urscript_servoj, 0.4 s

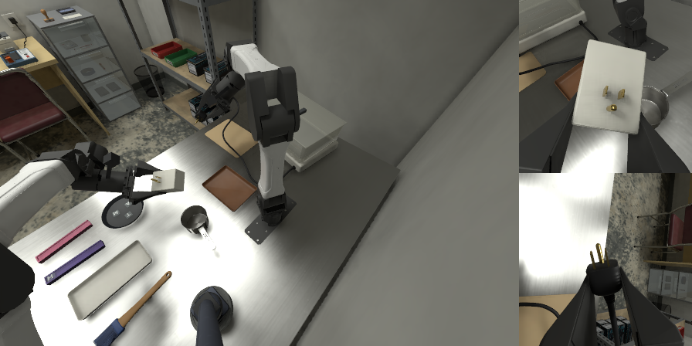R joints -29 5 92 66 45 37, 400 -332 221, 54 51 -67, 63 29 72, 29. L joints 38 39 69 64 29 76, 303 -109 171, -49 -73 -48, -66 67 -34, 55. Camera -110 -55 637, 41 -44 -80, -74 -68 0
servoj([-0.5147, 0.0788, 1.6078, 1.1441, 0.7872, 0.6479]) # right
rq_move(155) # right
servoj([0.6698, 0.6868, 1.1985, 1.1228, 0.5018, 1.3254]) # left
rq_move(69) # left

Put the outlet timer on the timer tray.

servoj([-0.4971, -0.2249, 1.8766, 1.0329, 0.5388, 0.5099]) # right
rq_move(171) # right
servoj([0.7066, 0.6845, 1.1629, 1.1811, 0.4686, 1.4406]) # left
rq_move(103) # left
